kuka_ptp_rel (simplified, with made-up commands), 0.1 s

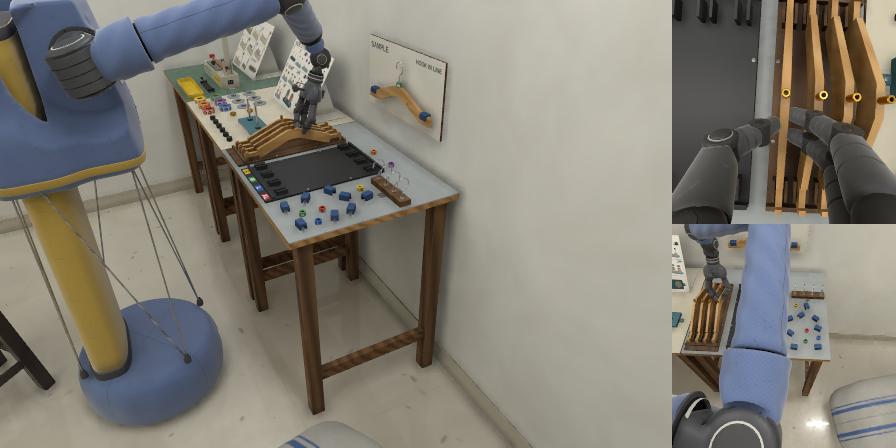R joints 105 2 -125 79 -65 40 73, 753 81 911, -34 -2 -94, -4 100 0, 7, tips 0 -15 177, 15 14 178, -15 14 178. Torso joints 712. Base. Camera 152 -1672 1651, 32 78 -54, 91 -40 -4

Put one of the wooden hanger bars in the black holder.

PTP_REL {A1 0.12, A2 0.01, A3 0.07, A4 0.07, A5 -0.09, A6 0.07, A7 0.03}
GRIP(0.0)
SET_thumb({thumb_x 0.0, thumb_y 1.1, thumb_z -0.9})
SET_index({index_x 0.0, index_y -1.5, index_z -0.9})
SET_middle({middle_x 0.0, middle_y -1.6, middle_z -0.9})
